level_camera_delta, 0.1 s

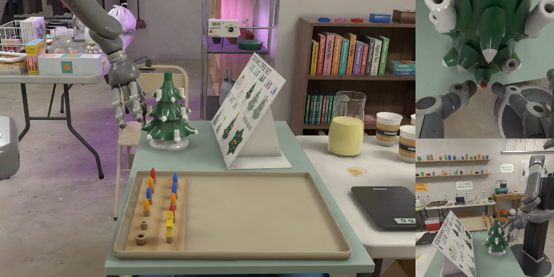R -209 452 1417, 37 92 -11, -16 -5 -99, 22, tips 0 -25 176, 30 102 173, 0 21 178, -30 102 173. Base. Camera 555, 1 36 93, 100 -2 0

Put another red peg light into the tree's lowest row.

R487478492500498500504t500499500i500516489m500502500r500519487 B500500500
